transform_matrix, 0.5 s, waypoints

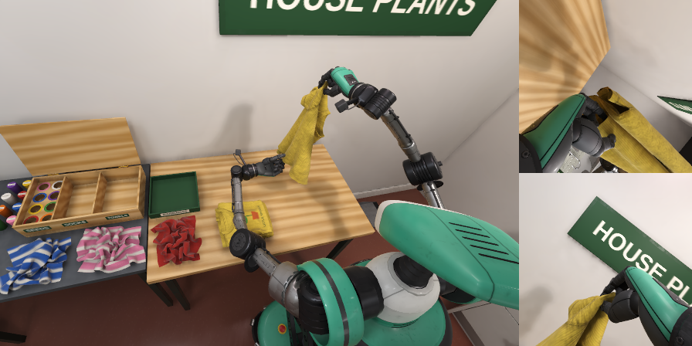R 618 22 566, 66 12 -74, 73 13 68, 0, tips 12 41 122, 17 54 124, 7 45 63, -10 43 56, -22 41 51. L 627 87 237, -14 -76 64, -28 65 71, 14, tips 15 -26 124, 16 -67 125, 6 -43 73, -10 -40 65, -21 -40 59. Base. Camera -17 449 971, 60 -24 -76, -25 -96 10
right matrix: -0.179 0.725 0.665 0.618 0.984 0.132 0.120 0.022 -0.001 0.676 -0.737 0.566; gripper: 0.000; thumb: 0.012 0.041 0.122; index: 0.017 0.054 0.124; middle: 0.007 0.045 0.063; ring: -0.010 0.043 0.056; little: -0.022 0.041 0.051
left matrix: 0.950 -0.282 -0.137 0.627 0.084 0.649 -0.756 0.087 0.302 0.707 0.640 0.237; gripper: 0.014; thumb: 0.015 -0.026 0.124; index: 0.016 -0.067 0.125; middle: 0.006 -0.043 0.073; ring: -0.010 -0.040 0.065; little: -0.021 -0.040 0.059
base: 0.000 0.000 0.000

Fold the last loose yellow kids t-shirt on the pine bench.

right matrix: -0.179 0.725 0.665 0.617 0.984 0.132 0.121 0.022 -0.001 0.676 -0.737 0.567; thumb: 0.019 0.069 0.108; index: 0.022 0.026 0.109; little: -0.021 0.041 0.051
left matrix: 0.950 -0.282 -0.137 0.628 0.084 0.649 -0.756 0.087 0.302 0.706 0.640 0.237; gripper: 0.004; thumb: 0.016 -0.037 0.123; index: 0.017 -0.056 0.123; middle: 0.005 -0.044 0.073; ring: -0.010 -0.040 0.064; little: -0.020 -0.039 0.059
